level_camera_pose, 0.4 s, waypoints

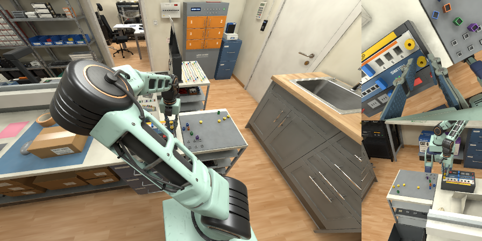R -53 539 469, 0 100 0, 99 0 -15, 28. Base. Camera 676, 0 72 69, 100 0 0
R487635367500600500599500485028 B500500500

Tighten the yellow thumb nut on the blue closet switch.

R487635367500600500600500502029
